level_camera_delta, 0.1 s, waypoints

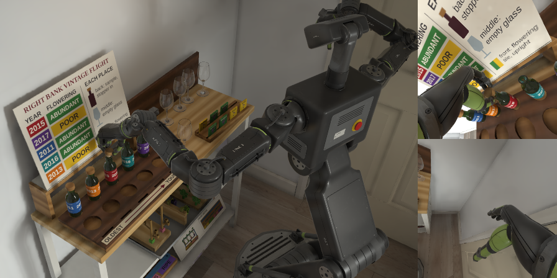R 500 924 1742, 0 100 0, -35 0 94, 96, tips 15 -12 123, 21 106 124, 4 106 125, -13 107 122, -28 104 102. L -292 1077 1202, -23 97 -3, 86 19 -47, 21, tips 15 -29 124, 24 -64 125, 6 -65 125, -10 -43 56, -22 -42 51. Base. Camera 1256, 3 65 76, 100 -4 0

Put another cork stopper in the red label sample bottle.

R500500501500499501500 L501506500499500499485t500489497i499505499m500507498r500500500l501501501 B500500500
